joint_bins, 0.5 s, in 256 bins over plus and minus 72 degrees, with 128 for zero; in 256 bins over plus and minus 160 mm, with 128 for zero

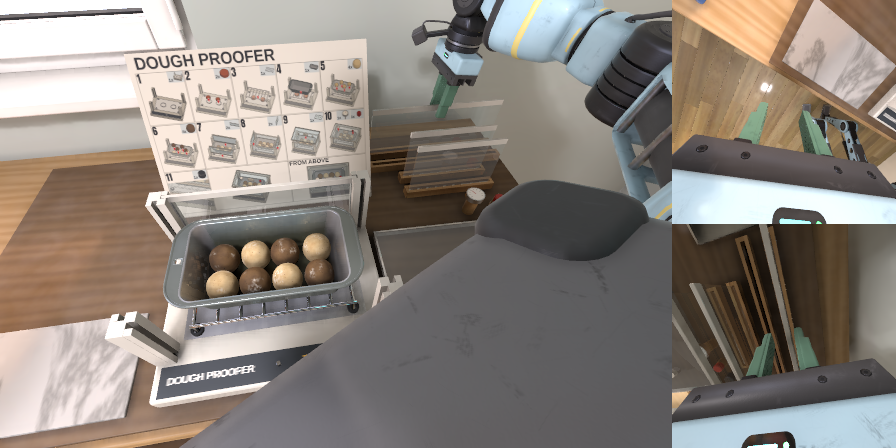R joints 112 64 -85 55 95 -91 -71, 534 -587 131, 1 12 -99, 89 -45 -4, 28. L joints 127 78 -89 114 96 -96 27, 432 409 213, 9 -2 -100, -17 -99 1, 45. Torso joints 426. Base. Head -36 52. Camera 165 -44 507, 50 -36 -79, -58 -81 0

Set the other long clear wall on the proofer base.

126 128 128 128 128 130 128 66 128 128 128 128 128 128 128 104 128 128 128 128 128 128
